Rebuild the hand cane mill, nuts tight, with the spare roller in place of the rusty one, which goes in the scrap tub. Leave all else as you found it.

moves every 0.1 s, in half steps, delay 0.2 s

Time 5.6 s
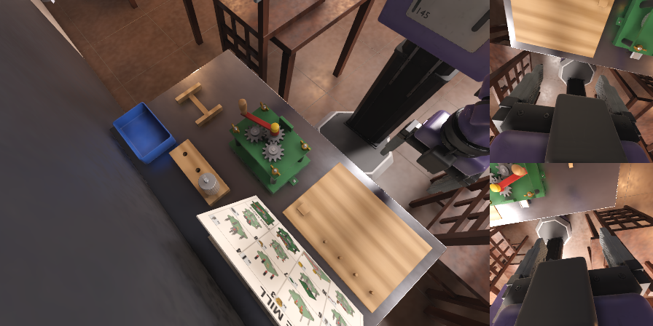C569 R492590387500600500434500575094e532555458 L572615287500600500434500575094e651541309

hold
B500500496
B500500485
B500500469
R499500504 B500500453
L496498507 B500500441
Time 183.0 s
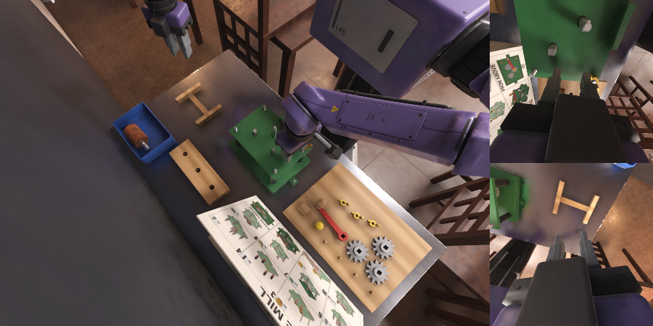C569 R448623375500600499406501535028e472579455 L521651313501600499578500562036e587565274

L539500514500480500500
L551500500500480500500
L554500481500480500500
L553500465501482499500
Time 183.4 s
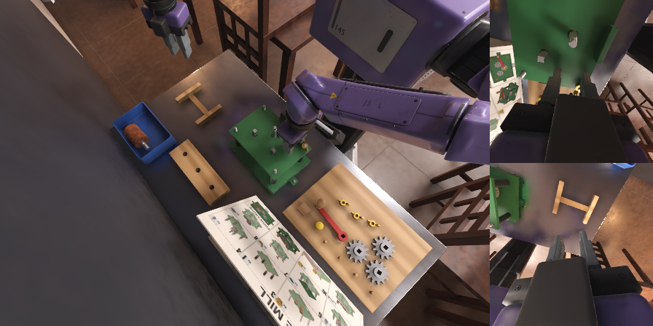C569 R448623375500600499406501535028e472579455 L524651318500600500570500571035e590562275

L543500452501482499500e558510479
L529500449501482499500e547512482
L506502455499480499500e524510490
L485500465499480499500
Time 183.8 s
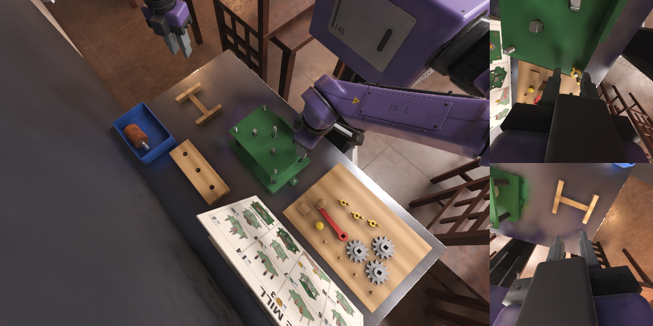C569 R448622375500600499406501535028e472579455 L532651312500600501562500579036e600563272

L465500479499480499500
L453500493500480500500
L449500508499480501500
L450500524499480501500
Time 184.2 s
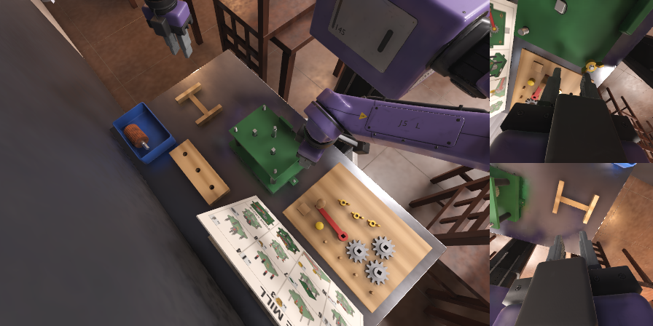C569 R448622375500600499406501535028e472579455 L530651307501600501552499586036e598563272

L464500535499480501500
L481500538500482500500
L496500530500486500500
L501500518
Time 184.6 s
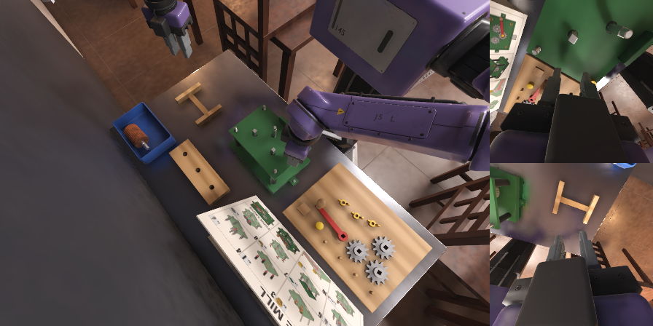C569 R448623375500600499406501535028e472579455 L523651310500600500541500591036e590560277

hold
hold
L500500503
hold
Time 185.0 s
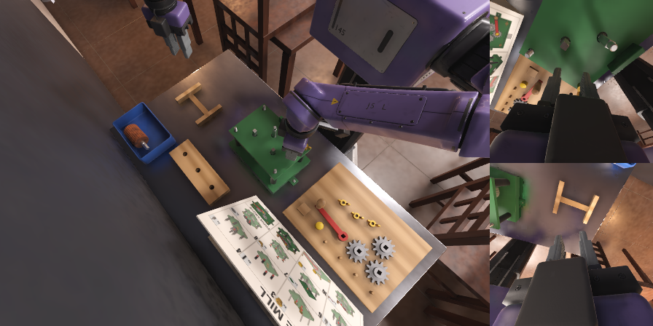C569 R448622375500600499406501535028e472579455 L522651313500600500537500593036e589559278

hold
L511500511501494501500e506500497
L524500519500486500500e511494497
L542500517500482500500
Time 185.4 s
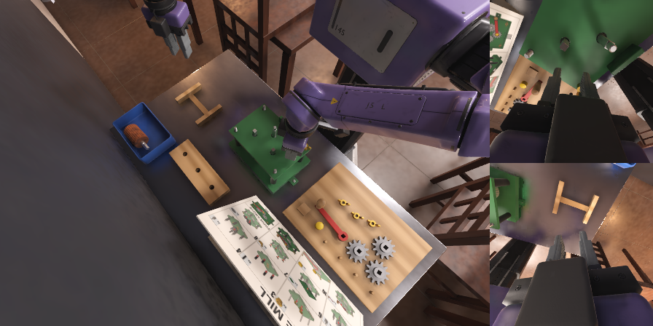C569 R448623375500600499406501535028e472579455 L522651313500600500537500593036e589559278

L556500509500480500500
L561500493500480500500
L562500478501480499500
L547500465501482499500
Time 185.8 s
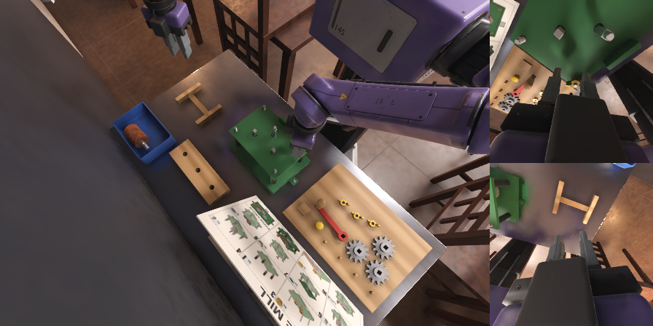C569 R448623375501600499406501535028e472579455 L529651316500600500527500596036e594557277

L527500459501482499500
L502500462500482500500
L482500464499480499500e499506496
L463500474499480499500
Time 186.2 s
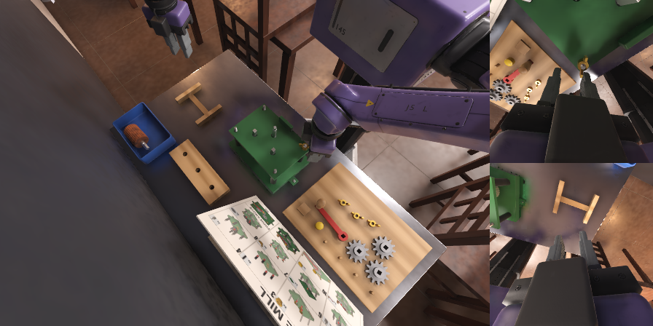C569 R449622375500600499406501535028e472579455 L536651310500600501516499599037e602557275

L451500484499480499500
L446502500500480500500
L446502514499480501500
L462500527499480501500
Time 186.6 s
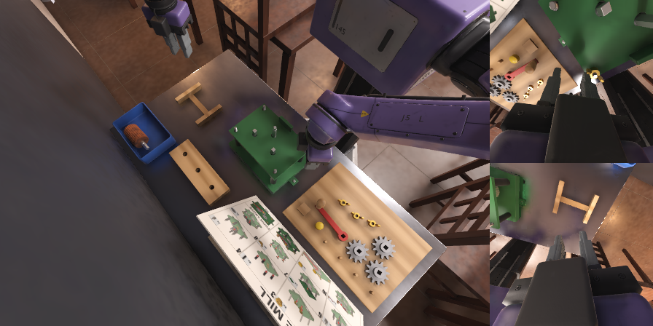C569 R449622375500600499406501535028e472579455 L531651306501600500504500600036e597557276

L480498537499480501500
L505498540500480503500
L527500538501480501500e506484511
L545500531501480501500e523484506
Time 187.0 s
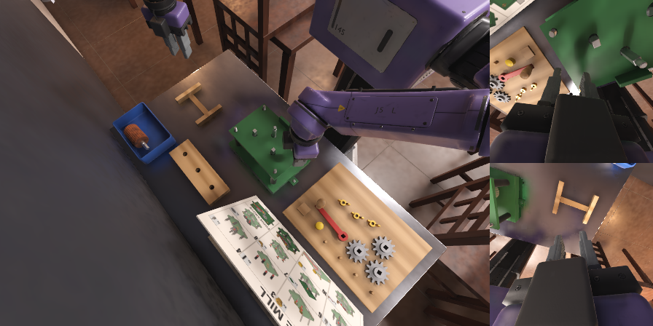C569 R448623375500600499406501535028e472579455 L525651310501600500492500600035e591555280

L556500523501480499500e535486502
L559500509501482499500
L554500495501482499500
L526500492500488500500
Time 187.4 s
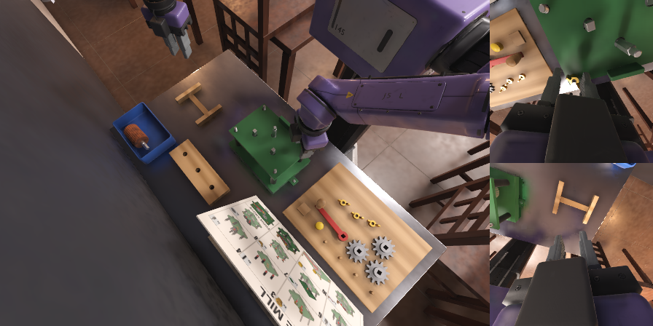C569 R448623375501600499406501535028e472579455 L532651315500600500481500598036e596552281

L499500499
L474502508
L465504512
L469512511
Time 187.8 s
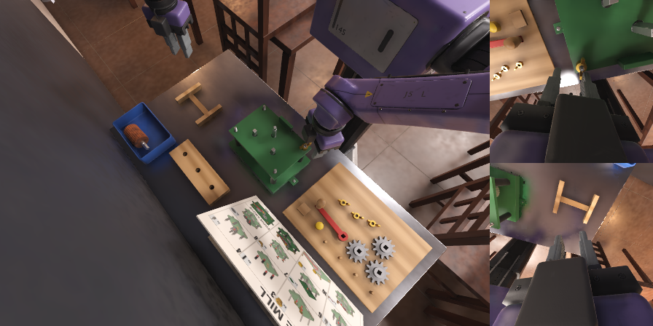C569 R449622375500600499406501535028e472579455 L536651315500600500474500597036e597551282

L480518508
L491516503
hold
hold
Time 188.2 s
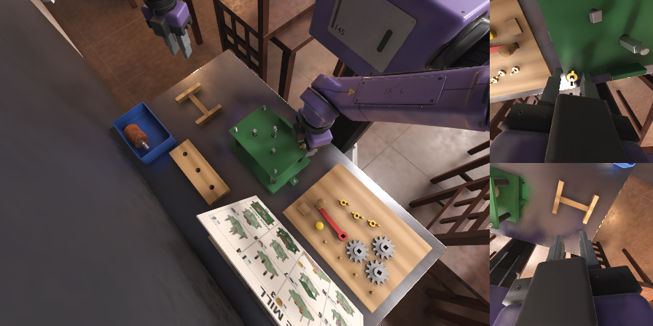C569 R448623375500600499406501535028e472579455 L531653317500600500474500597036e591552283

hold
hold
L501500501500500500464
hold
hold
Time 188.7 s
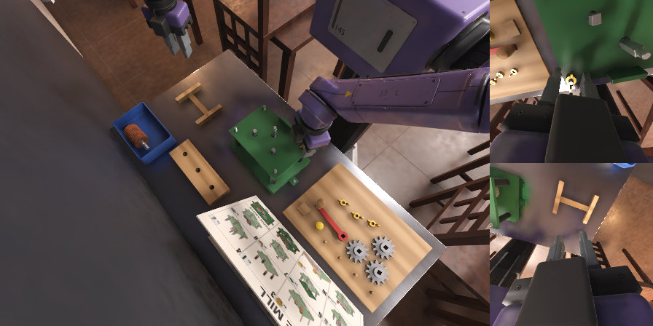C569 R448623375500600499406501535028e472579455 L531654317500600500474500597036e591552283

hold
hold
hold
L500500500500520500500e503512486
L500500500500558500500
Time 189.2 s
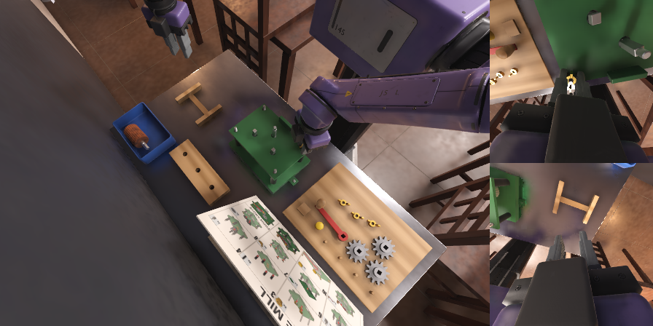C569 R448623375500600499406501535028e472579455 L531654317500600500474500597017e591552283

L500500500500592500500
L500500500500610500500e509546460
L500498500500606500500
L500498500500592500500
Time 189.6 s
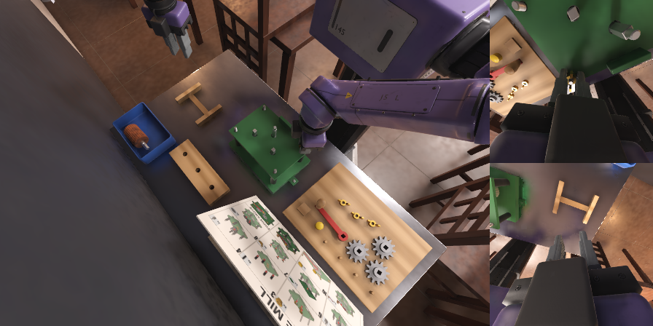C569 R448623375500600499406501535028e472579455 L531654317500600500518500598017e592557278

L501498499500580500500
L501500499500574500500e504530479
L499500499500570500500
L499500499500570500500
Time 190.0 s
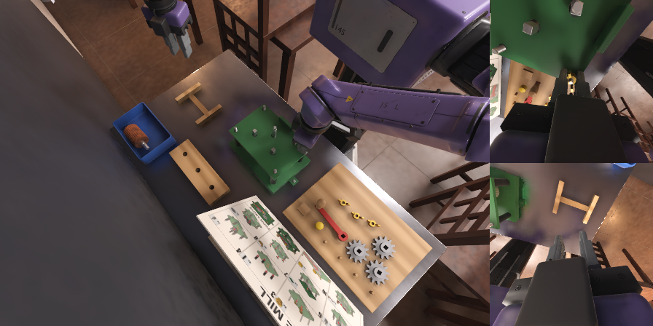C569 R448623375500600499406501535028e472579455 L531654317500600500564500577016e593562274

L499500499501570501500
L499500499501570501500e506528483
L499500499500572500500
L499500499500572500500
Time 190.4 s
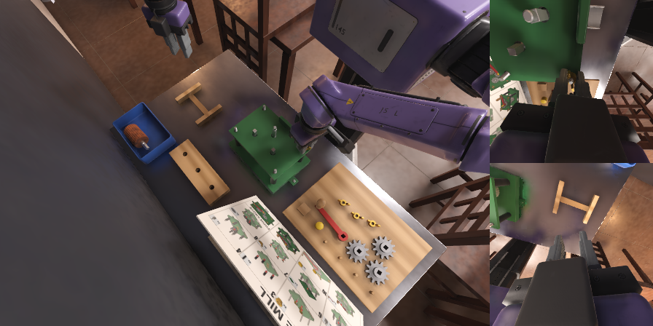C569 R448622375500600499406501535028e472579455 L531654317500600500590500544016e593567271

L499500499500564500500
L500500500500494500500e500498500
hold
hold
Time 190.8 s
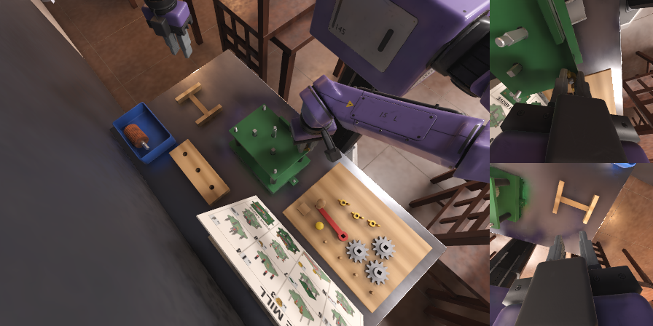C569 R448623375500600499406501535028e472579455 L531654317501600500599499516016e593570270

hold
hold
L499500501500496500520
hold
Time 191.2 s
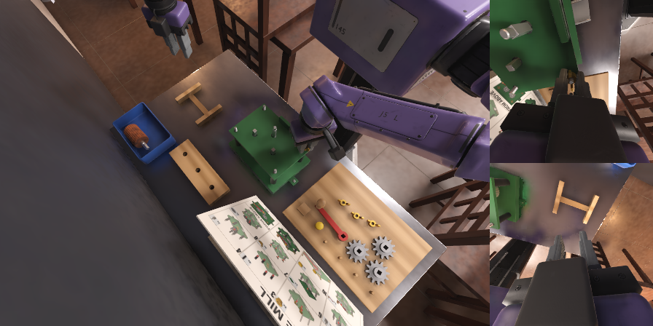C569 R448623375500600499406501535028e472579455 L531654317500600500596500527016e593569270

hold
hold
hold
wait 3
L501498499
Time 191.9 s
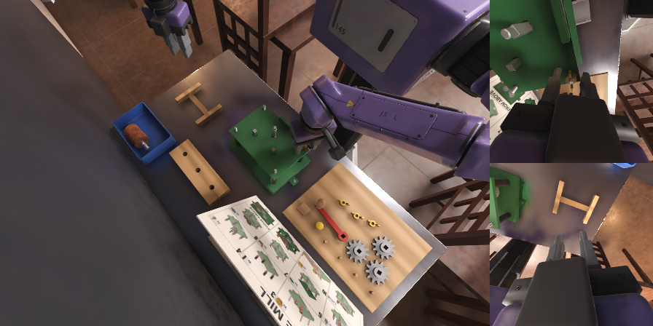C569 R448623375500600499406501535028e472579455 L531654317500600500596500528036e593569270

L501484499
L501466499
L504436496
L511414492
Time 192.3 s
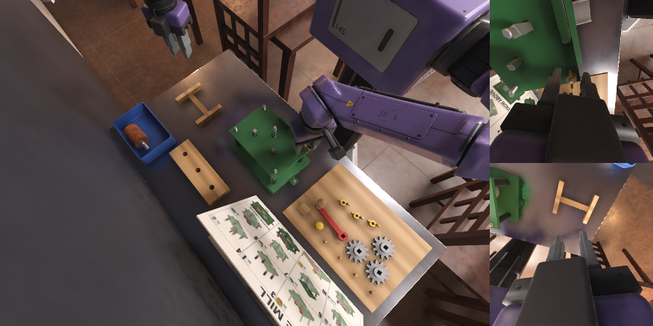C569 R448623375500600499406501535028e472579455 L531653317500600500596500528036e594567271

L531424469500490500500e568484498
L558452445500482500500e598506485
L581480420501474499500e623532477
L593494409501470499500e637550480
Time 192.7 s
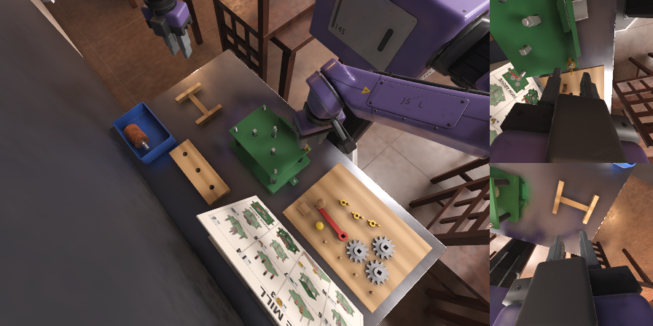C569 R448623375501600499406501535028e472579455 L534640314500600500595500531036e605564270

L597500405500468497500e642568487
L597500405499468499500
L598500406499470499500
L598502406499470499500
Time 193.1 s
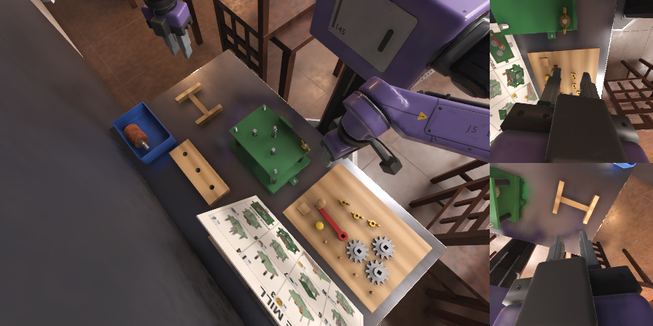C569 R448623375500600499406501535028e472579455 L549639298500600501588500547036e630575267

L594508410500466497500
L590518414500460497500
L583538419499458496500
L576560426497460497500
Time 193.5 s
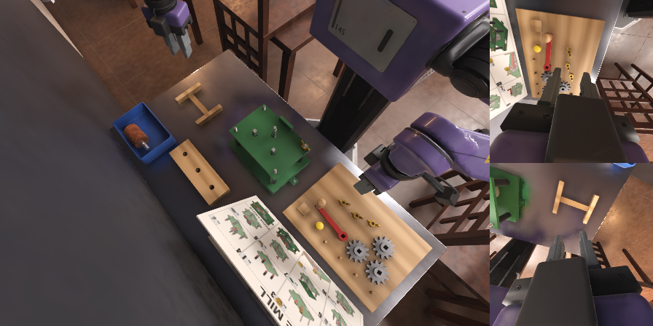C569 R449622375500600499406501535028e472579455 L565639282499600501578500563036e650598272

L561588440497464497500
L546610458497468497500
L528624475499470496500
L514624489500474497500
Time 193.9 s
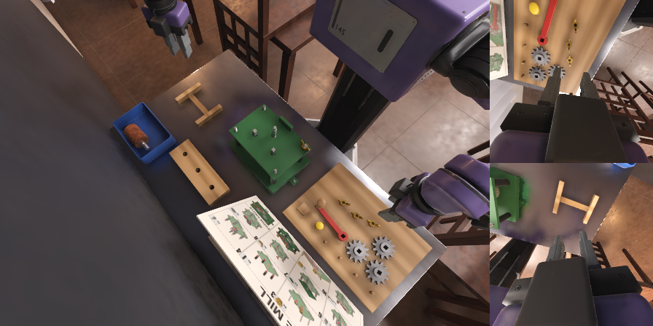C569 R448623375500600499406501535028e472579455 L577650270499600501561500579036e658619281

L506602497499478499500
L503576500497484500500
L501544501497490500500
L501522501
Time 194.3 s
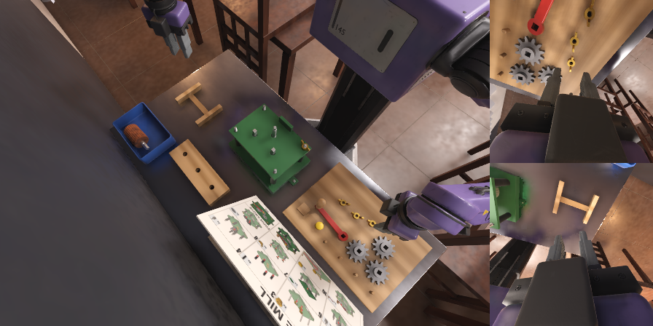C569 R448623375500600499406501535028e472579455 L579669268500600501549499587036e660627287

hold
hold
hold
L500510500500502500500
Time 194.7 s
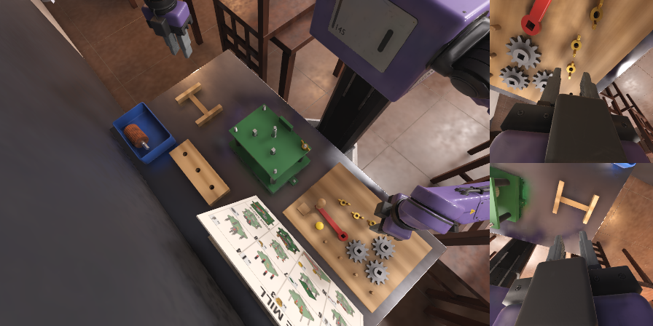C569 R448623375500600499406501535028e472579455 L580673268500600500546500589036e660629288

L501522499e497514508
L501532499e497522514
L501536499500502500500e497522514
L500536500e497522514
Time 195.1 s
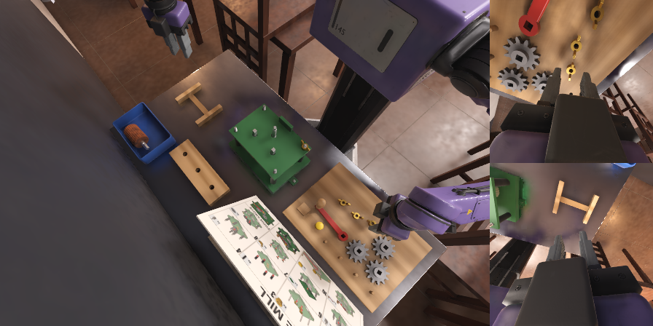C569 R448623375500600499406501535028e472579455 L580676268500600500547500588036e660630289

L500532500e497518511
L500520500e497514508
hold
L500502500
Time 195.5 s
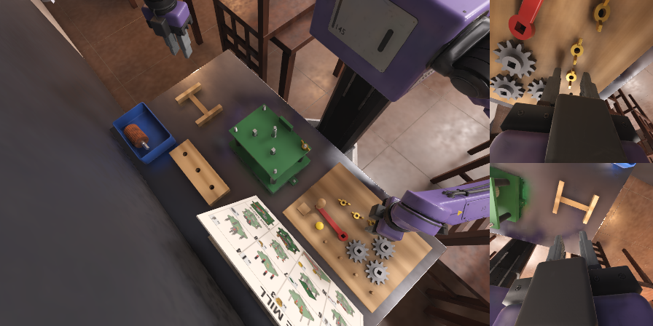C569 R448623375500600499406501535028e472579455 L580682268500600500547500588036e660634291

hold
hold
L500500500500500500464
hold
hold
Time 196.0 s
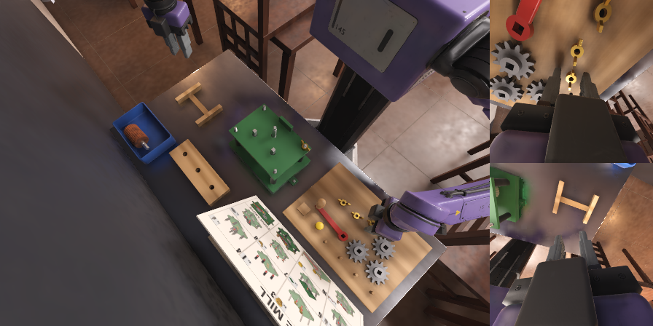C569 R448623375500600499406501535028e472579455 L580682268500600500547500588036e660634291

hold
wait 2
L500490500
L500474500
L500448500
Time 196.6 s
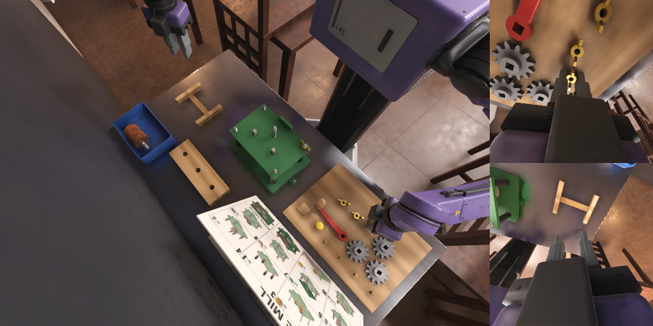C569 R448623375500600499406501535028e472579455 L580682268500600500547500588017e660634291

L500418500e503456472
L499392501e497444463
L494376506e490434456
L484372513501502499500
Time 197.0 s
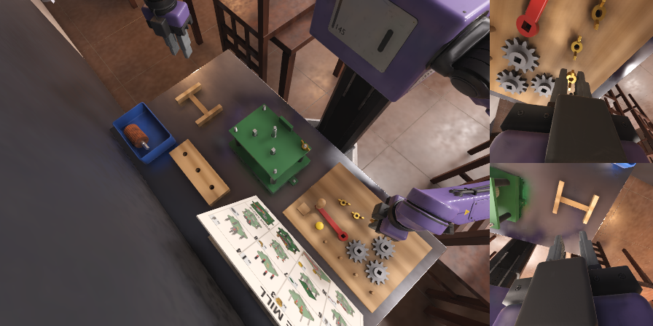C569 R448623375500600499406501535028e472579455 L580672268500600500547500588017e660628287

L470374521
L449386534
L428404546
L409428559
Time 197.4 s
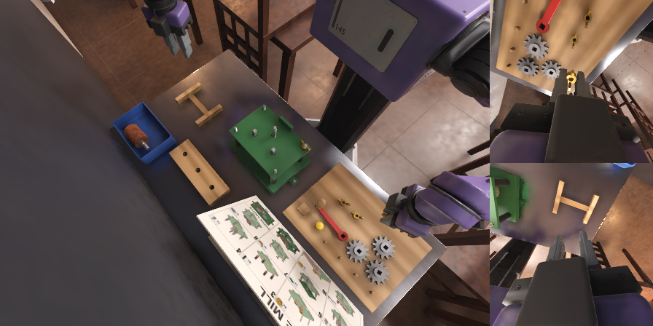C569 R449623375500600499406501535028e472579455 L577650270500600500548500588017e656612278

L398452567
L391474571
L386488573
L385496574501502504500
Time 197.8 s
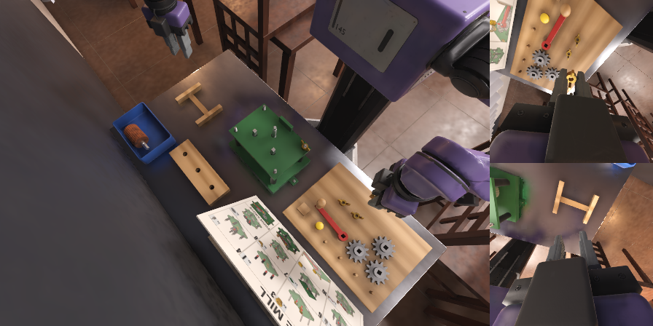C569 R448623375500600499406501535028e472579455 L561639280501600500548500588017e641585269

L383500575e363412503
L383500575e360432512
L385500577e360448520
L385500577e363460529
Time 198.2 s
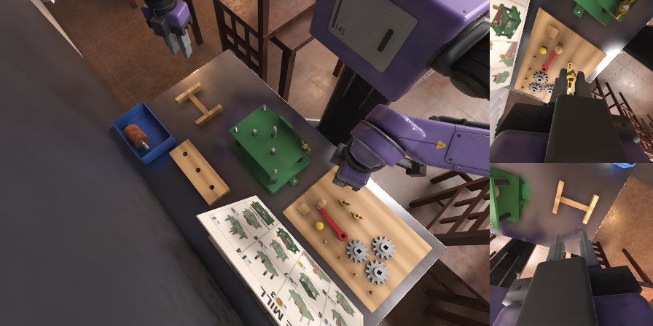C569 R448623375500600499406501535028e472579455 L542638292501600500549500587017e617567269

L385500577e367472536
L383500575e370482544
L383500575e375490550
L383500575501502501500e379498557
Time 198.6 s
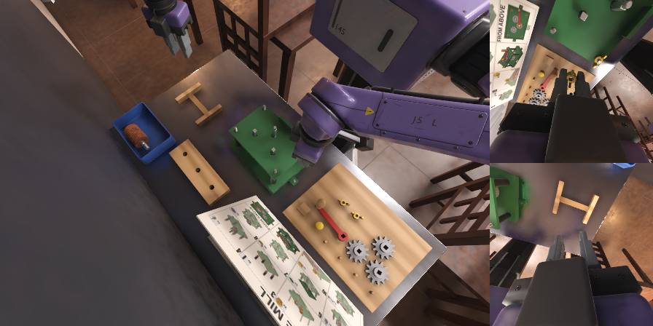C569 R448623375500600499406501535028e472579455 L523638305501600500549500587017e594561275

L383500575e384506561
L383500575e389514567
L383500575e396520574
L393512568e406528573
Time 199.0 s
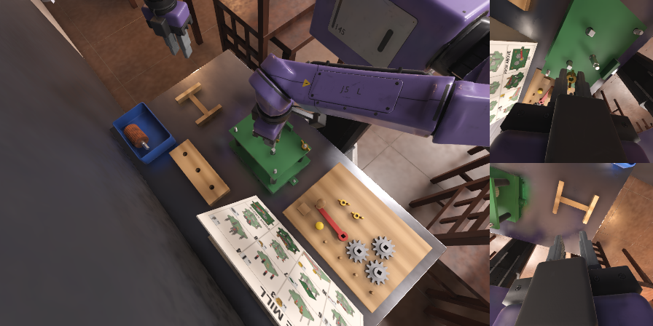C569 R448623375500600499406501535028e472579455 L503638318501600500550499587017e573561285

L409532559e419538563
L435548542
L463554522
L486544506
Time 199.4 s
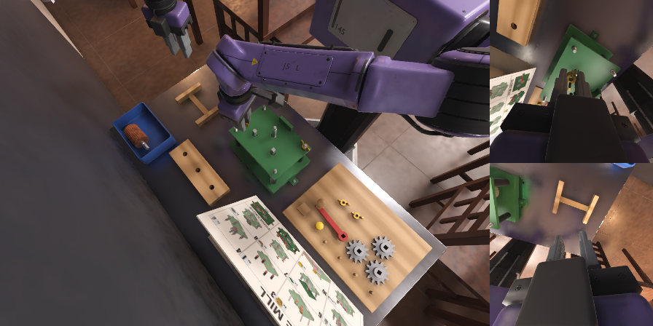C569 R448623375500600499406501535028e472579455 L486641330502600500550499587017e558567297

hold
L500510497
hold
hold
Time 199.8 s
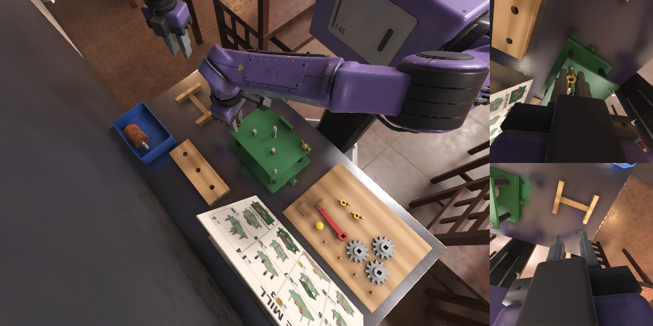C569 R448623375500600499406501535028e472579455 L483648332501600501550499587017e556570298

hold
hold
L500504500499502501500
L500508500
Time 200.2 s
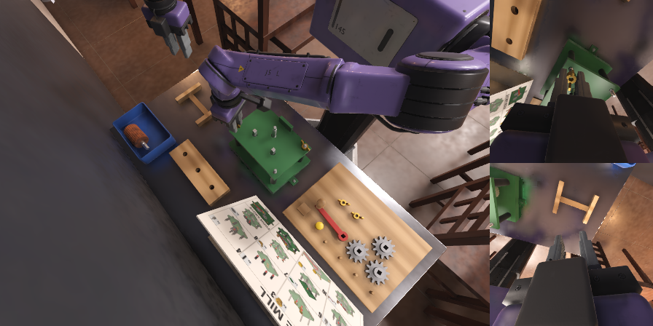C569 R448623375500600499406501535028e472579455 L482648332500600500550499587017e556570298

L500512500
L500514500
L500514500
L500514500
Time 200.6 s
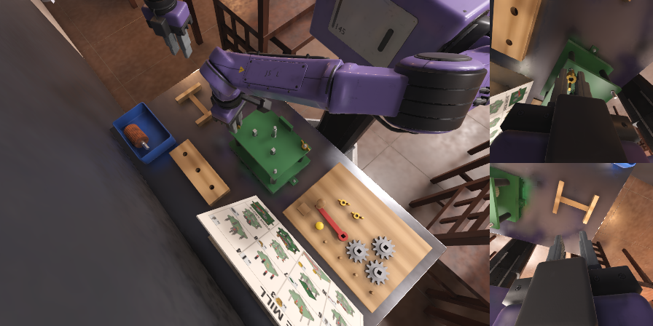C569 R448623375500600499406501535028e472579455 L482649332500600500550500586017e555570298

L501514499
L501514499501508501500
L501510501501546501500e500524483
L501504501500590500500e500536477
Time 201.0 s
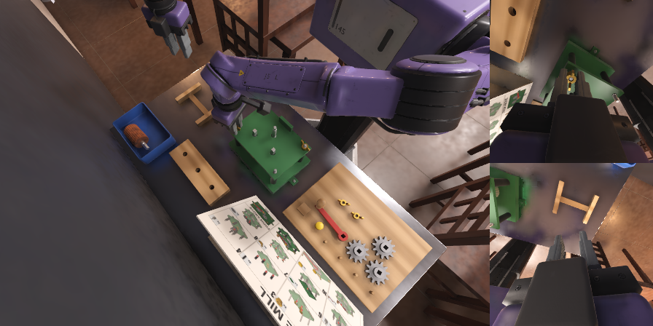C569 R448623375500600499406501535028e472579455 L482652332500600500551500586017e555571298

L500502500500624500500
L500502500500638500500
L500502500501642501500e500548475
L500502500501634501500
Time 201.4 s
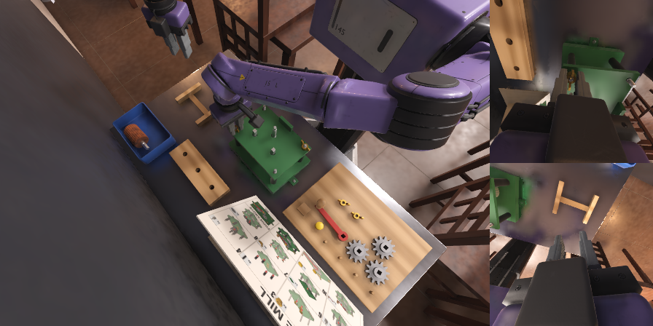C569 R448623375500600499406501535028e472579455 L483652332500600500591500541017e555577294

L500502500501596501500
hold
hold
hold
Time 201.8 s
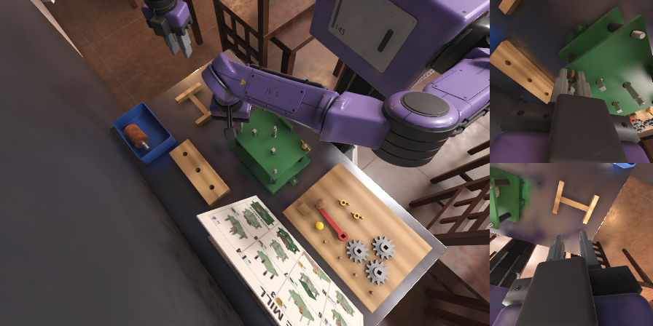C569 R448623375500600499406501535028e472579455 L483652332500600501598500481017e555583291

hold
L500502500500500500519
hold
hold
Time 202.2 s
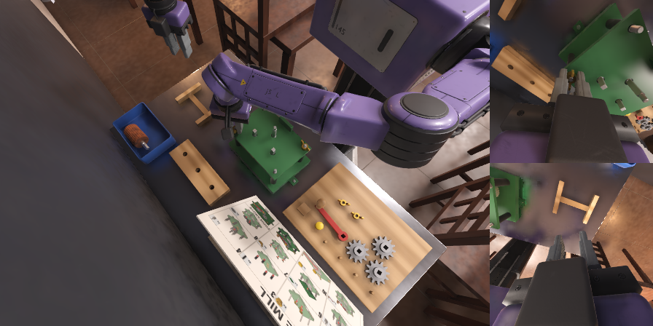C569 R448623375500600499406501535028e472579455 L483652332500600501598500479022e555583291

hold
L500498500
L500492500
L499484501
L493482501497502500500
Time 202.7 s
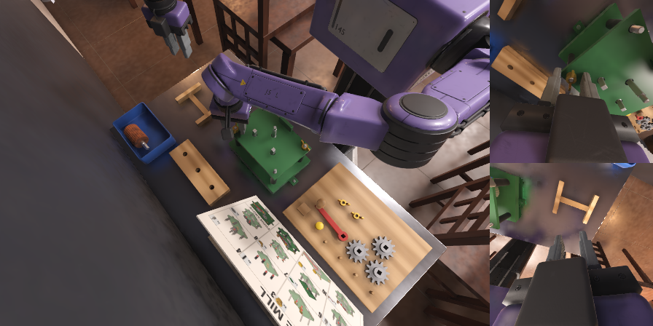C569 R448623375500600499406501535028e472579455 L482652332500600501598500479036e555583291

L487486498497500500500e494500508
L483492483499494499500e496506504
L480496463500486500500e497512497
L473500459500482500500e496506504
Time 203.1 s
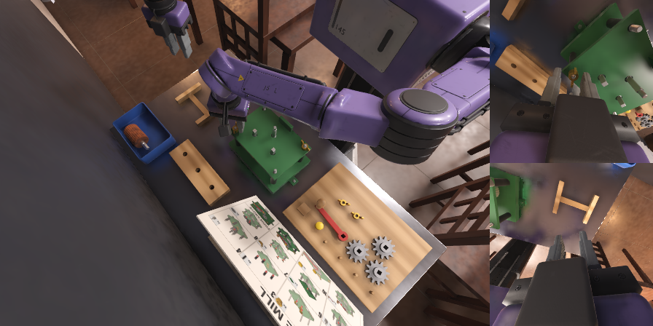C569 R448623375500600499406501535028e472579455 L481650331500600500598500480036e554582293

L466500469500482500500e489510514
L463500491500482500500
L463500514499480501500
L471500534499480501500
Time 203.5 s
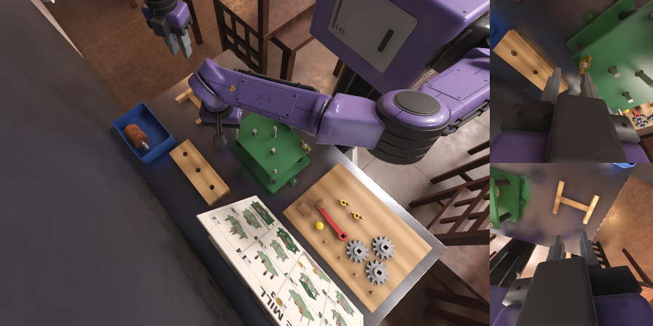C569 R449622375500600499406501535028e472579455 L476650326501600500600499490037e552584295

L480500548499480501500
L495500552500480500500
L508500554501480501500
L524500541501480501500
